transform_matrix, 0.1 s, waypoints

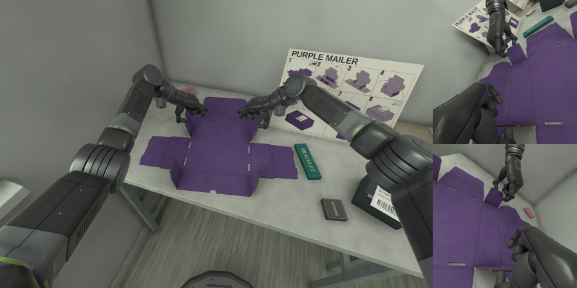R 646 -101 64, 3 6 -100, 47 88 7, 29, tips 16 16 107, 16 78 107, 6 44 74, -10 40 66, -21 39 60. L 659 128 64, 2 -6 -100, -38 92 -7, 29, tips 16 -17 106, 16 -78 107, 6 -44 74, -10 -40 66, -21 -39 59. Base. Head 3 44. Camera 111 4 545, 67 4 -75, 5 -100 0
right matrix: -0.881 0.472 0.035 0.646 0.473 0.879 0.063 -0.101 -0.001 0.072 -0.997 0.064; gripper: 0.029; thumb: 0.016 0.016 0.107; index: 0.016 0.078 0.107; middle: 0.006 0.044 0.074; ring: -0.010 0.040 0.066; little: -0.021 0.039 0.060
left matrix: -0.926 -0.377 0.025 0.659 -0.378 0.924 -0.063 0.128 0.001 -0.068 -0.998 0.064; gripper: 0.029; thumb: 0.016 -0.017 0.106; index: 0.016 -0.078 0.107; middle: 0.006 -0.044 0.074; ring: -0.010 -0.040 0.066; little: -0.021 -0.039 0.059
base: 0.000 0.000 0.000
head: 0.052 0.768

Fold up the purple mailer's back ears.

right matrix: -0.880 0.473 0.034 0.650 0.474 0.878 0.063 -0.081 0.000 0.072 -0.997 0.055; thumb: 0.017 0.017 0.106; index: 0.016 0.077 0.107; middle: 0.006 0.044 0.075; ring: -0.010 0.040 0.067
left matrix: -0.889 -0.456 0.029 0.660 -0.457 0.887 -0.060 0.109 0.002 -0.067 -0.998 0.053; gripper: 0.030; thumb: 0.016 -0.016 0.106; index: 0.016 -0.077 0.107; little: -0.020 -0.039 0.059
head: 0.058 0.767
